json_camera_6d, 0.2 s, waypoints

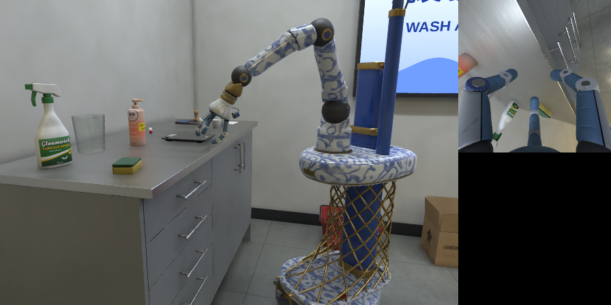R -87 -66 1215, -52 82 23, 22 39 -89, 61, tips 0 -41 147, 33 19 147, -32 18 147. Camera 1186, 0 -98 -22
{"arm": {"position": [-0.087, -0.066, 1.215], "rotation": [0.823, 0.417, 0.386, 0.219, 0.393, -0.893], "gripper": 0.061, "thumb": [0.000, -0.041, 0.147], "index": [0.033, 0.019, 0.147], "middle": [-0.032, 0.018, 0.147]}}

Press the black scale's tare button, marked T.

{"arm": {"position": [-0.116, -0.084, 1.261], "rotation": [0.824, 0.419, 0.380, 0.222, 0.379, -0.899], "gripper": 0.052, "thumb": [0.000, -0.036, 0.147], "index": [0.028, 0.016, 0.147], "middle": [-0.028, 0.016, 0.147]}}
